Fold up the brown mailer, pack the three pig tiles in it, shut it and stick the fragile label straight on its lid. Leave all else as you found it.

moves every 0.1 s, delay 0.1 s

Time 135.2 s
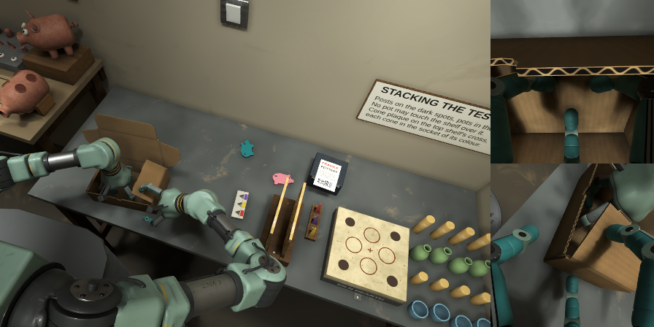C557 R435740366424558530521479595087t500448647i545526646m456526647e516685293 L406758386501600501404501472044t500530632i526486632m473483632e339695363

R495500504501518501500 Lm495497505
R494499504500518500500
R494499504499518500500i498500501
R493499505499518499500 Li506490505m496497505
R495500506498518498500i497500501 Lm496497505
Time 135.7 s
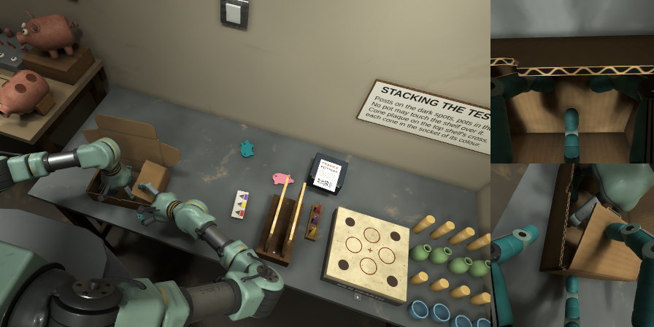C557 R432740368434556550548480585088t500448647i547525647m455526647e513691286 L406758386501600501404501472045t500530632i526485632m473484633e339695363

R495500507497518497500i497500500 Lm496497505
R496500508495518497500i497501500m501500500
R496501509493518496500i496501500 Lt500506504m496498504
R497501510491517495500 Li505493505
R497501508490512493500t500505500i500501500m500501500
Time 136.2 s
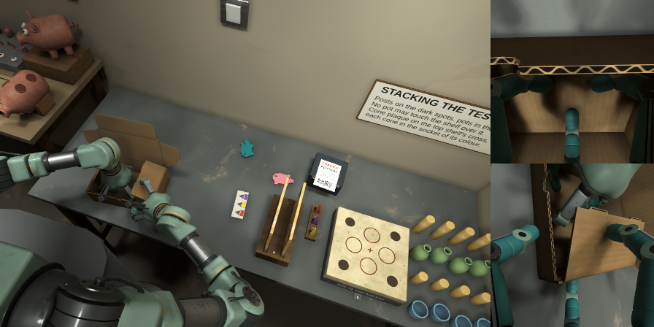C557 R431740372452562562569482570088t500448647i545526647m455526647e501704281 L406758387501600501404501472046t500531633i527482633m473484633e339695363

R499500505490504490500m499500500 Lt500505504i505495505
R500500503491497488500t500503500i496497500m505497500 Li504496505
R500501503491494486500t500505499i491494499m508495499
R500502502491493488500i491494499m509495499 Li504497505
R500502501492493491500t500507499i491494499m507496499 Lt500504504
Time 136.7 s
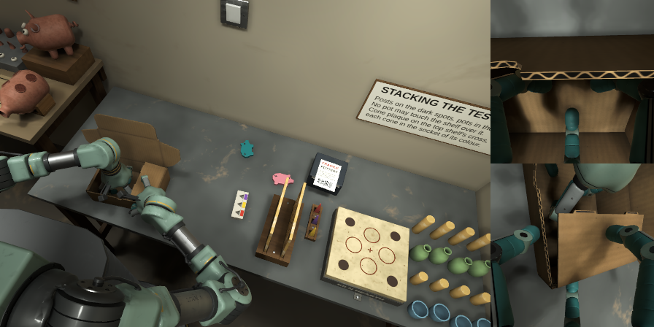C557 R431741373465575556569480570083t500450646i544526647m458524646e498704289 L406758387501600501404501472047t500531633i527482633m473484633e339694363

R501502501493494494500t500508500i492495500m506497500 Li504498505m497498504
R500502501493495495500t500508500m505497500
R500502501493495495500t500510499i492494499m507496499 Li504499505
R500502501493495494500
R500503502494495494500m506496499 Li503500505m497499504
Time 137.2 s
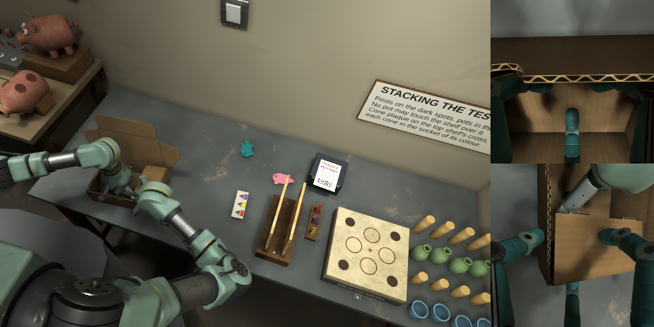C557 R432742373469584544560481578069t500456646i537522646m464521646e498701298 L406758387501600501404501472046t500531633i527482633m473484633e339694363

R500503502495496495500i495498500m505496499 Lt500503503
R500503501496497496500 Li503501505
R499503501496497497500
R499504501496497497500 Lt500502503i503501505
R499505501496497496500 Li503502504m497498503
